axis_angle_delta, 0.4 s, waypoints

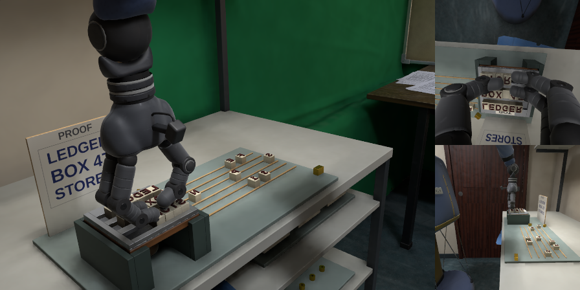R 616 68 108, -1 -6 -100, -12 99 -6, 11, tips 0 -18 159, 15 15 161, -15 15 161. Base. Camera 125 316 421, 74 -56 -37, -62 -79 -5

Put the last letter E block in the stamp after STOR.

position: 2.7 -4.0 1.5; rotation: 0.99 -0.08 0.07 0.6; gripper: 1.7; thumb: 0.0 -0.2 0.0; index: 0.0 0.3 0.0; middle: 0.0 0.3 0.0
base: 0.0 0.0 0.0
